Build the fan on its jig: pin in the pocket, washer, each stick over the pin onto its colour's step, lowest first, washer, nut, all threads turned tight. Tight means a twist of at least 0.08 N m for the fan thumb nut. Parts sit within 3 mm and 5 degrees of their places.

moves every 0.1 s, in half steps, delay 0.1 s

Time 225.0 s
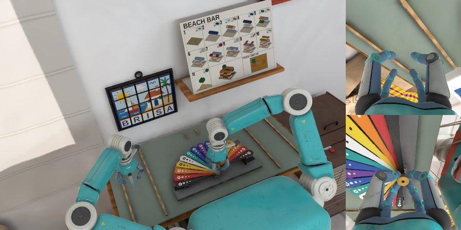C540 R520742447500600500438500421019t500483623i515500623m500516623r483500623e589666452 L430744441500600500594500534045t500529623i530500623m500471623r471500623e405704374

R501498496498610499500
R501496496500570500500
R501496498500526500500
Ri492500496m501492496r508500496
hold
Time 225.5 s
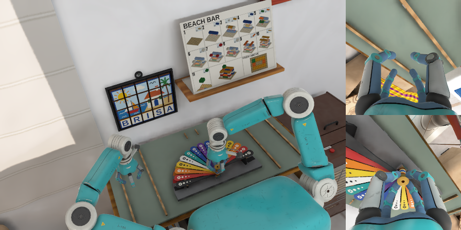C540 R520742447500600500407500464019t500483623i516500623m500516623r483500622e588662446 L430744441500600500594500534045t500529623i530500623m500471623r471500623e405704374

Rt500504498i494500497m501494497r506500497
R501496498500498500500t500501499i498500499m500498499r502500499
R501496498500492500500t500499500i501500500m500501500r499500500
R501498498500480500500t500498500i502500500m500502500r498500500
R501498498500462500500t500497500i503500500m500503500r497500500
R501498498500432500500t500496500i503500500m500503500r497500500
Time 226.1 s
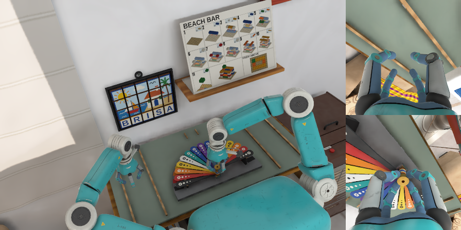C540 R520742447500600500414500450023t500481623i518500623m500518623r481500623e588664449 L430744441500600500594500534045t500529623i530500623m500471623r471500623e405704374

R502498501500402500500t500497500r497500500
R502498501502390501500
R500496500502388501500i502500500m500502500r499500500
R501496498500386500500
R500498500500386500500i502500500e502532538
